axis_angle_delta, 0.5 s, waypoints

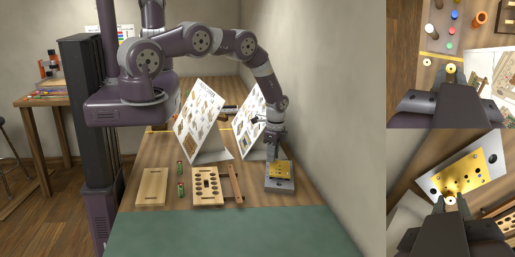R 495 34 925, 0 1 -100, -57 -82 -1, 31. L 48 454 942, 0 31 -95, 100 -1 -1, 24. Base. Camera 188 -994 1488, 0 92 -39, 100 -2 -3

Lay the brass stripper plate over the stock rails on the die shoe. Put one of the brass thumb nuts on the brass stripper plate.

right position: 0.0 0.0 0.0; rotation: 0.00 -0.01 1.00 66.4
left position: 0.0 0.0 0.0; gripper: 1.3
base: 0.0 0.0 0.0
